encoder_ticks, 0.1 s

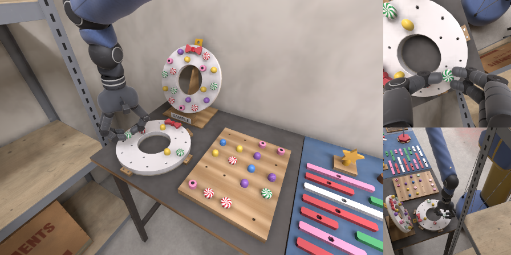R joints 96 -6 -112 86 -66 8 37, 686 255 868, -1 2 -100, -82 57 2, 15, tips 0 -20 158, 15 18 161, -15 17 161. Torso joints 731. Base. Camera 366 -138 1263, 70 34 -62, 43 -90 -1
3145,1985,769,3026,1292,2144,2465,15,0,-20,158,15,18,161,-15,17,161,731,0,0,2048

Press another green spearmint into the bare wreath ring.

3133,1987,762,3025,1299,2133,2461,0,0,-14,155,15,11,157,-15,10,157,730,0,0,2048
